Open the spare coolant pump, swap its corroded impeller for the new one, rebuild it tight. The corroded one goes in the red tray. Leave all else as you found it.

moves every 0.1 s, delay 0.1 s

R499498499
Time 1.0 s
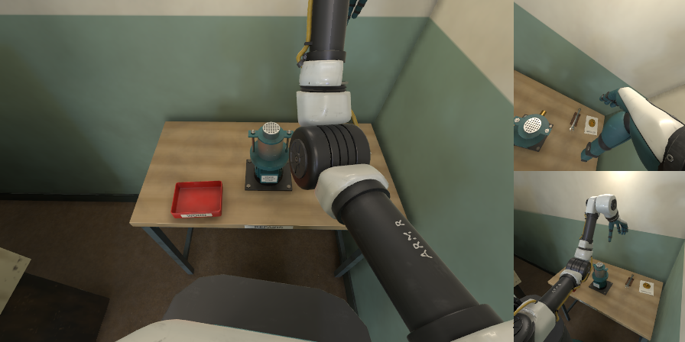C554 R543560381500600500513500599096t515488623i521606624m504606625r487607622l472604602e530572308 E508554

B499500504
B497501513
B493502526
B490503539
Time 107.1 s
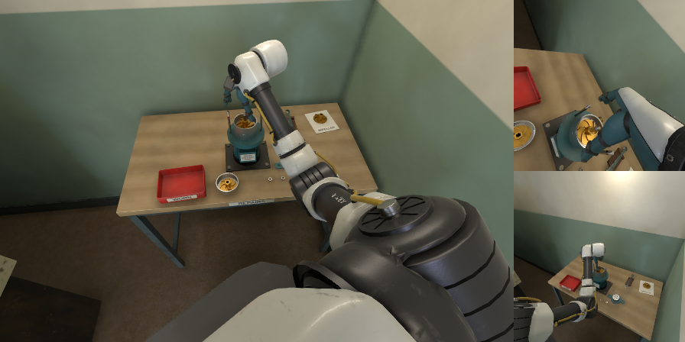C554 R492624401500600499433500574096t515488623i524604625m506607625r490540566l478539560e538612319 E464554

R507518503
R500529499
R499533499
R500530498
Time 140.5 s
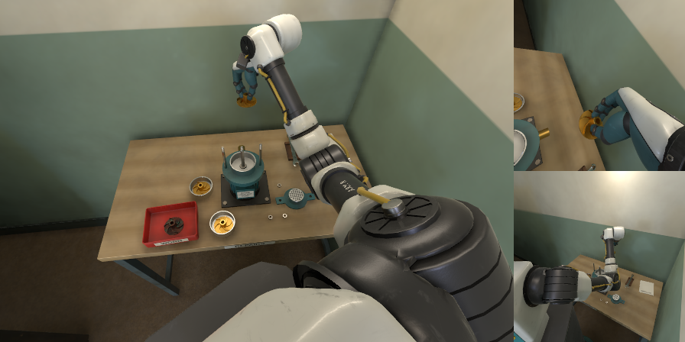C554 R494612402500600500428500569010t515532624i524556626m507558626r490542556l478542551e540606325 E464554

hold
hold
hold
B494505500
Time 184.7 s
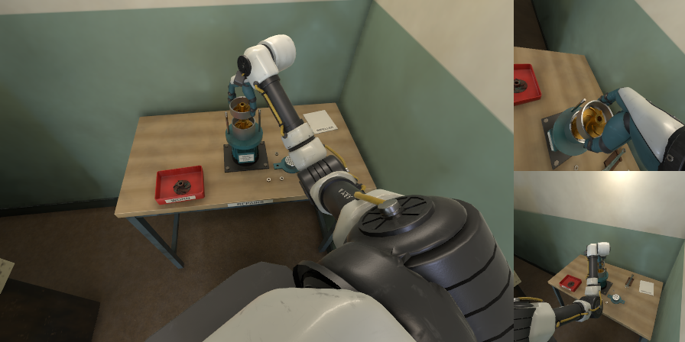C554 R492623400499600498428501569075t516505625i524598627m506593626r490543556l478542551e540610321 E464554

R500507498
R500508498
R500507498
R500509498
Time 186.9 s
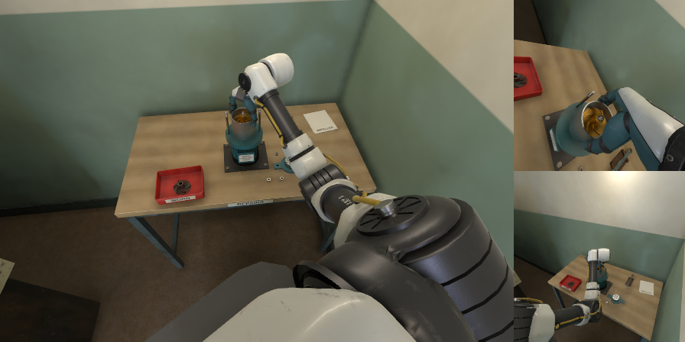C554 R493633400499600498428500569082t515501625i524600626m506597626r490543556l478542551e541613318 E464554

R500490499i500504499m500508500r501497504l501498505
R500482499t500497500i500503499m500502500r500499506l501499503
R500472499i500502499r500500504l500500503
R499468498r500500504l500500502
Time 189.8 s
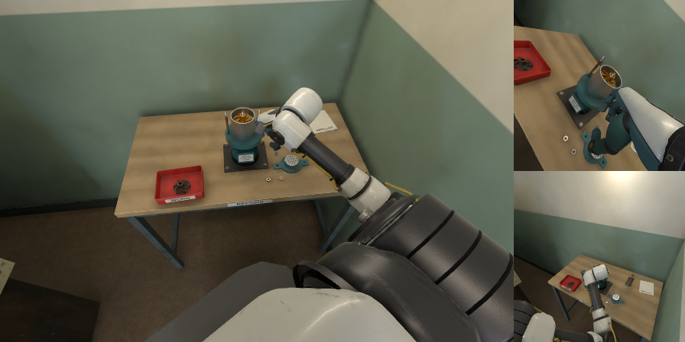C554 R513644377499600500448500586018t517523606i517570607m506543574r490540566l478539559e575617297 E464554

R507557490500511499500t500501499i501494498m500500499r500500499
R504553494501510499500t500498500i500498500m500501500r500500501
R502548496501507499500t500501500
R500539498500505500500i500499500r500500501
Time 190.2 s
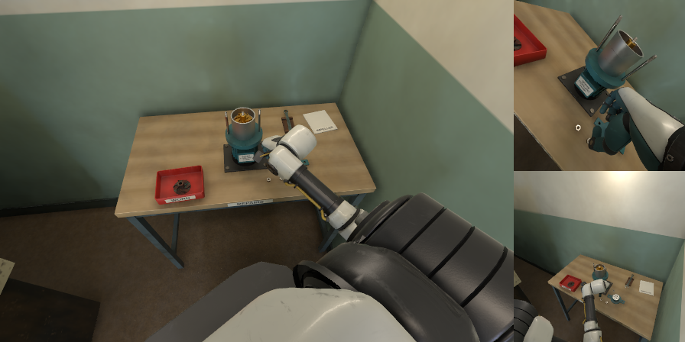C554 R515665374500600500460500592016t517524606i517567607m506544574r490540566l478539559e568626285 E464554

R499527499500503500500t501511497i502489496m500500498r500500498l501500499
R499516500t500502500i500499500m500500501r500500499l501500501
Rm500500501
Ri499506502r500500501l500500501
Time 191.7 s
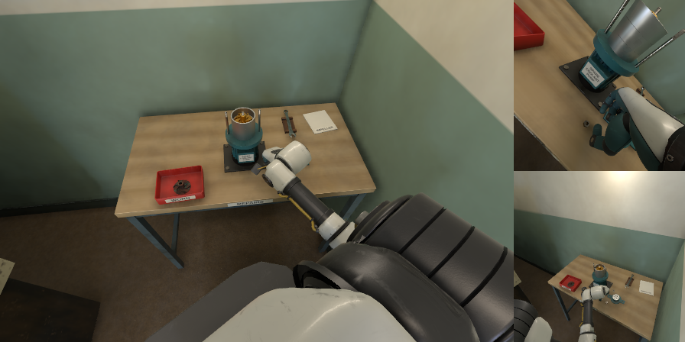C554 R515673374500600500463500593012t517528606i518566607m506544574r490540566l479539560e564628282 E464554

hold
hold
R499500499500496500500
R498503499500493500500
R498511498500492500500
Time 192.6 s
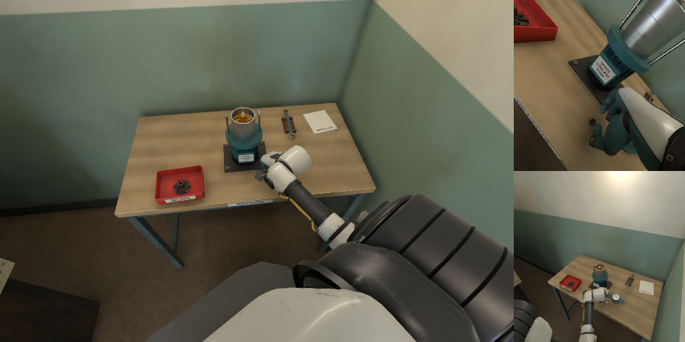C554 R515681374500600500453500588012t517528606i518566607m506544574r490540566l479539560e563628282 E464554

R499511499
R500505500
hold
hold
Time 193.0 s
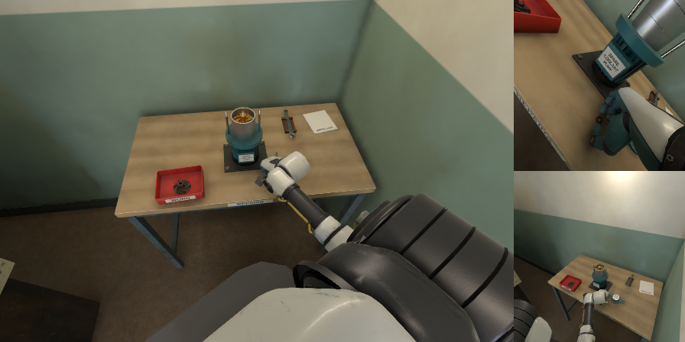C554 R515686374500600500453500588012t517528606i518566607m506544574r490540566l479539560e562629282 E464554

hold
R499499499
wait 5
R500500500
Ri500499501
hold
hold
Rt500505500i500495500
hold
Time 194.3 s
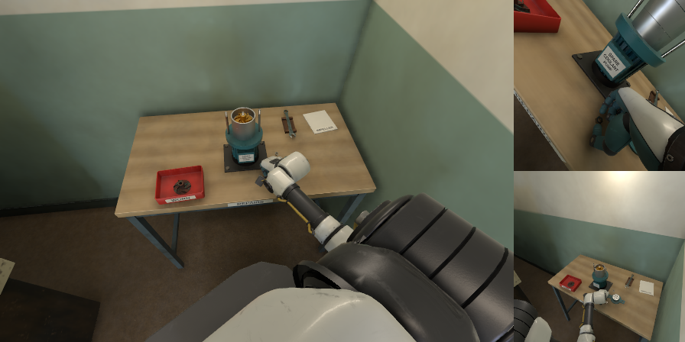C554 R515686374500600500453500588010t517529606i518565608m506544574r490540566l479539560e562629282 E464554

Ri500495500
Ri501495500
Rt501501500
Rt501502500i501495500
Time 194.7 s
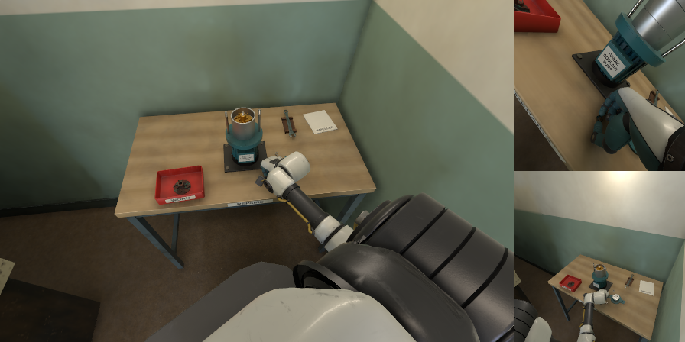C554 R515686374500600500453500588003t517533606i519559607m506544574r490540566l479539560e562629282 E464554

Rt500502499i500497499
Rt501511494i502489494m500500497r500500498l500500498
Rt502519488i503483488r500500497
Rt503521486i504480485m500500497r500500497l501500497
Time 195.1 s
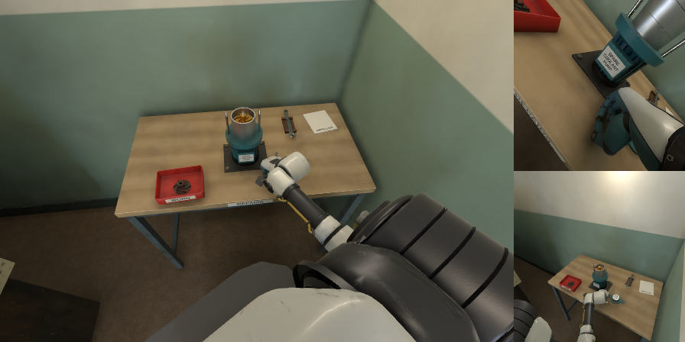C554 R515686374500600500453500588002t518534606i519558607m506544572r490540564l479539558e562629282 E464554

Rt503522486i504478485m500500497r500500497
Rt503523486m500500497r500500497l501501497
R499497499t503523485m500500497r500500497
R499494499i505478484m500500497r500500497l500500498
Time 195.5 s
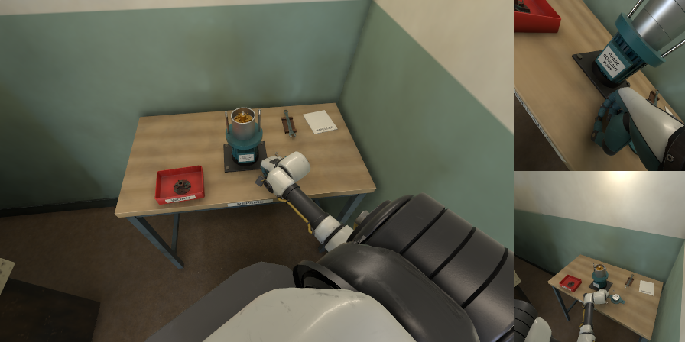C554 R515686374500600500453500588001t518534607i519558608m506544568r490540561l479540555e562629282 E464554

R499489499m500500497r500500497l500500498
R499483500
R499475500m500500497r500501498l500501498
R499465500500501500500
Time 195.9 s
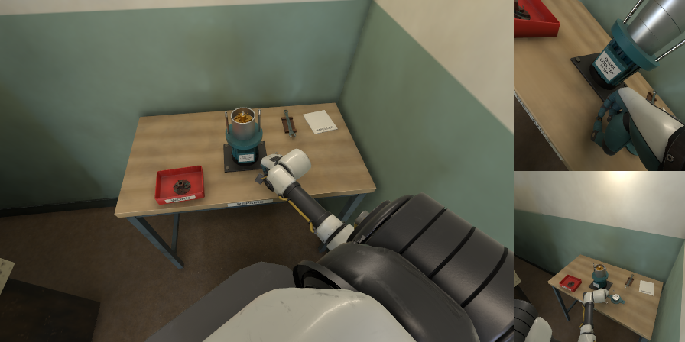C554 R514680374500600500453500588001t518534607i518557608m506544565r491540558l479540553e564628282 E464554

R499455501
R500447503500502500500m500501499r499501499l500501499
R500442505
R499441507500502500500
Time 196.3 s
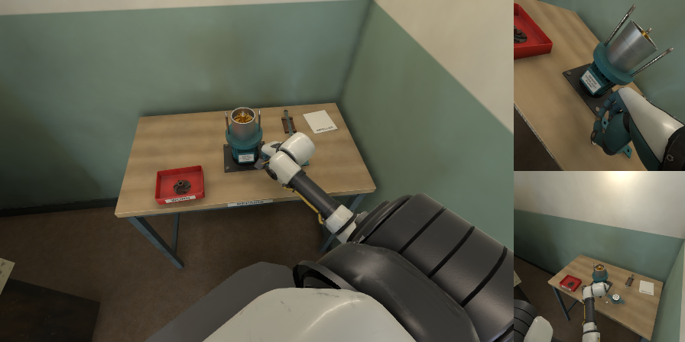C554 R515661375500600500455500589002t518534607i518557608m506545563r490541557l478541551e571624288 E464554

R498441510500502500500r500502499
R498442513500503500500
R497444517500503499500
R495446523500503499500
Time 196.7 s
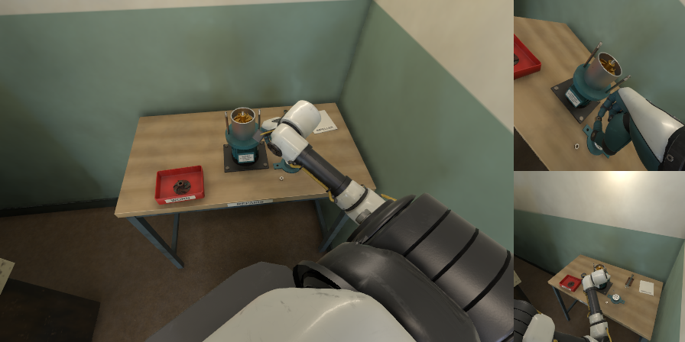C554 R514639380500600501458500591002t518534607i518557608m506545563r490543556l478542551e574616299 E464554

R490454529500502500500
R484465535500502500500
R475478537500502500500
R464489536500502500500
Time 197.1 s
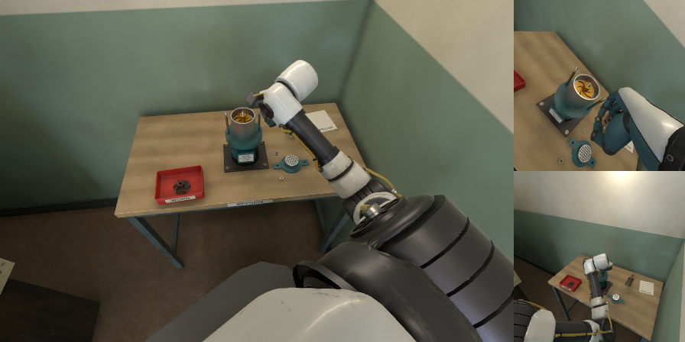C554 R509625393500600500461500592002t518534607i518557608m506545563r490543556l478542551e558615312 E464554

R459496528500502500500
R459499519
R470501510501501499500
R482504504
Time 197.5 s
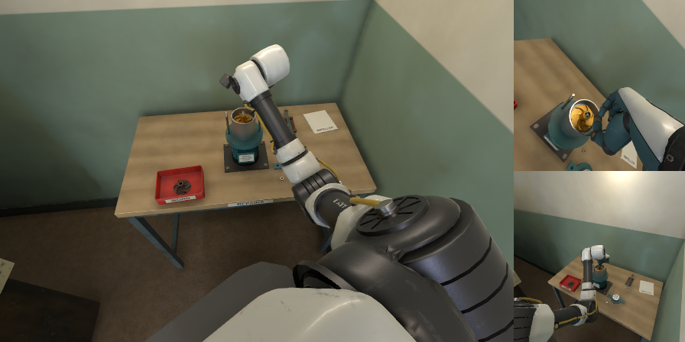C554 R495625401500600499462501593002t518534607i518557608m506545563r490543556l478542551e534615316 E464554

R493506500
R498503499
hold
hold
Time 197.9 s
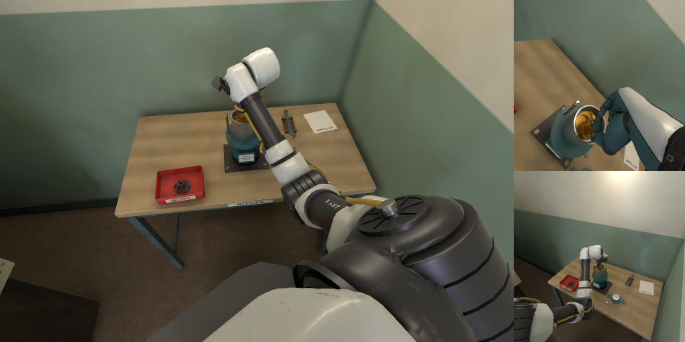C554 R493627402500600500463500593002t518534607i518557608m506545563r490543556l478542551e531615315 E464554

Rt501523484i505478483
hold
hold
hold
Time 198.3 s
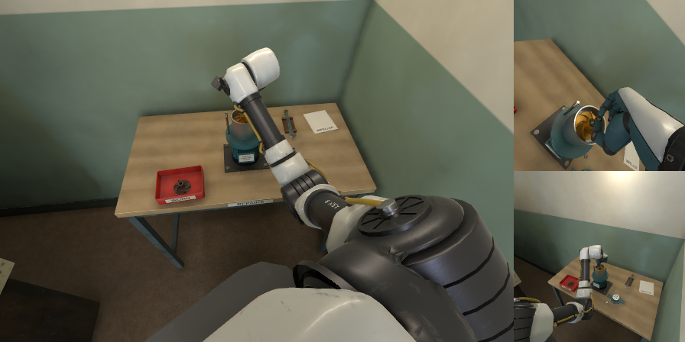C554 R493627402500600500463500593002t517535607i519558608m506545563r490543556l478542551e531615315 E464554

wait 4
R500498498
hold
hold
R500498498
hold
hold
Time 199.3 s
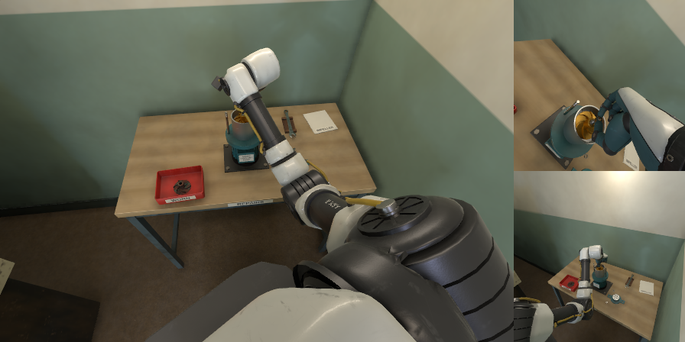C554 R493627402500600500463500593002t517535607i519558608m506545563r490543556l478542551e532615315 E464554

R500500498
R500502498
R500504498
R499504498
R499503498
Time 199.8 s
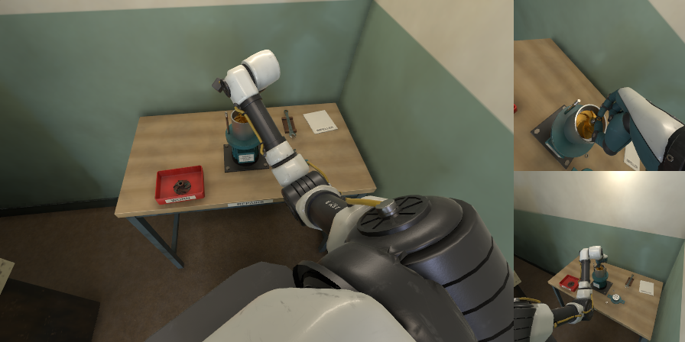C554 R493628402500600500463500593002t517535607i519558608m506545563r490543556l478542551e532616315 E464554

R499502498
hold
R500499499
hold
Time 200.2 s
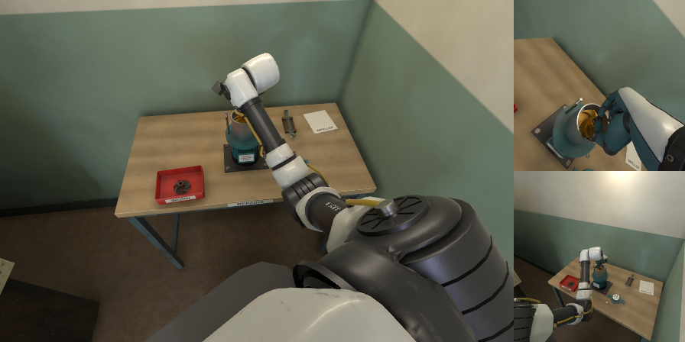C554 R493630401500600500463500593002t517535607i519558608m506545563r490543556l478542551e532616314 E464554

hold
hold
Rt501512493i502487492
R500499498t499500500i500499500
Rt500497500i499502500
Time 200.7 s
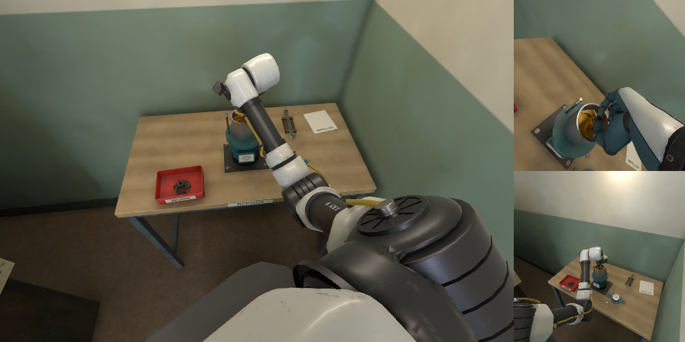C554 R493630402500600500463500593001t516535607i522557609m506545563r490543556l478542551e532616314 E464554

R500500498t501495500i497505500
R500500498500503500500t501495500
R500500499500505500500t500498500i499504500m500500502r500499501l500499501
R501500501500506500500i499502499m500499506r500499502l500498504
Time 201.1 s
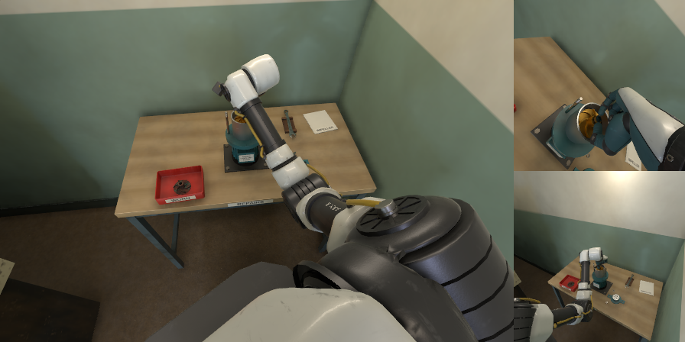C554 R493630401500600500466500594008t517530607i518562609m506545563r490543556l478541551e531617314 E464554

R501500503500506500500t500501500m500500506r500498506l500499503
R493499501m500500506r500499504l501499505
R486499498m500500505
R488498490t501501500m500499504r500500502l501499504
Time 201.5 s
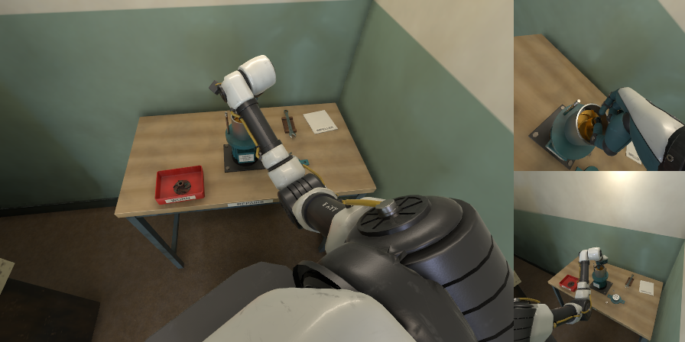C554 R491631402500600500471500596009t516530607i518564608m506544571r490541561l479539557e528616314 E464554

R498498485m500500502l500500502
R515499489m500500501r500500502
R525498500m500500501r500500502l500500501
R521498512r500500502
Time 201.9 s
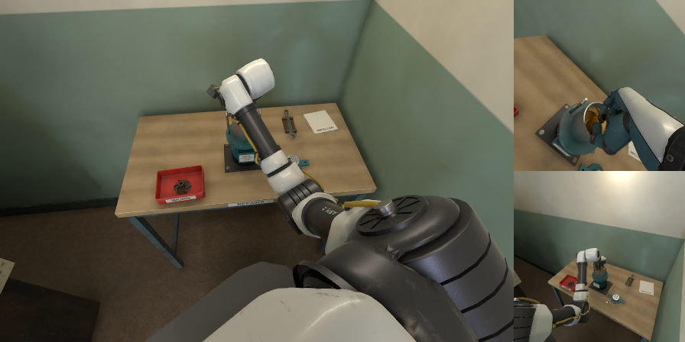C554 R495631399500600500470500596009t517531607i518567609m506544573r490541564l478539559e533618312 E464554

R506499515i500496499r500500502
R485498508
R473498496
R479498485r500499501
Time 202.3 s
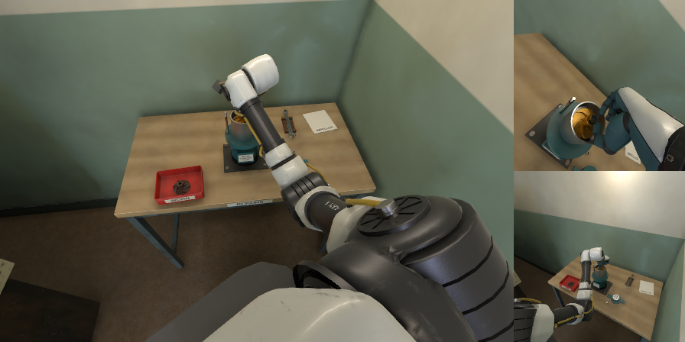C554 R492631403500600500471501596010t515529607i518563608m506543574r490541565l478539559e528616314 E464554

R494498481
R515499490t501502499
R526498501
R521499513
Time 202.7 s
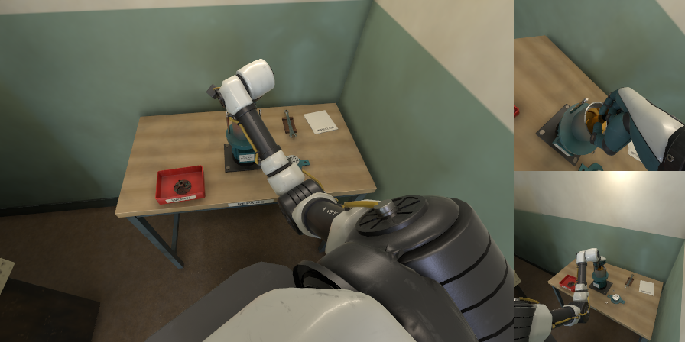C554 R494631400500600500470500595008t518531606i518566609m506543574r490540566l478539559e533618312 E464554

R508499516
R486498508
R473497496t500499500
R478498484
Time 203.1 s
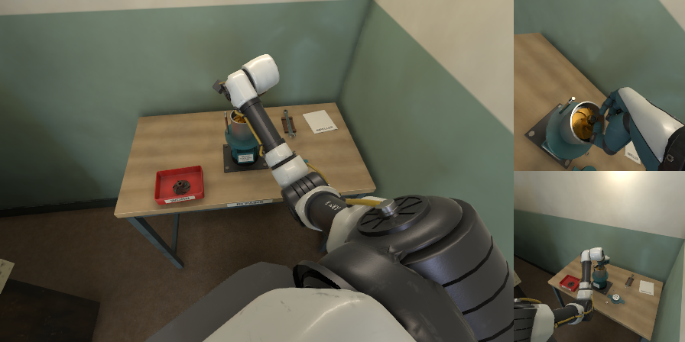C554 R492631403501600500471501596009t515530607i518563608m506543574r490540566l478539559e528616314 E464554

R493498481
R514499490
R526498502t500501500
R521498512
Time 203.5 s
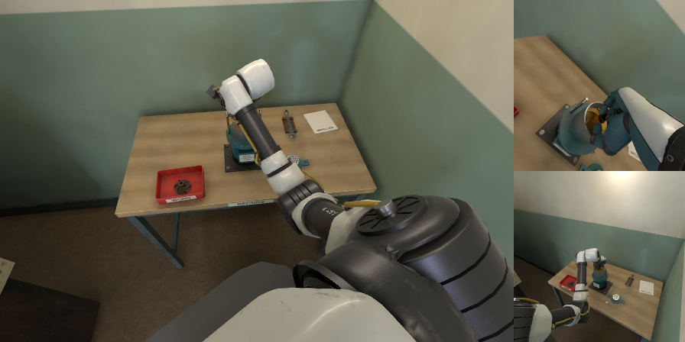C554 R494631400500600500470500595009t517530606i517566609m506543574r490540566l478539559e533618312 E464554

R507499515
R485498508
R473498496
R479498485
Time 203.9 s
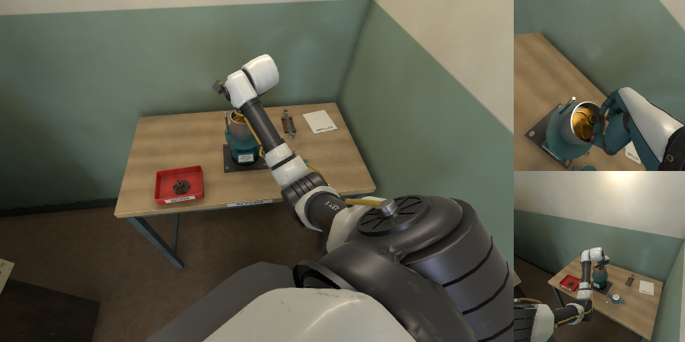C554 R492631403501600500471501596009t514530607i518563608m506543574r490540566l478539559e528616314 E464554

R493498481
R514499490t502501499
R526499501
R521498512
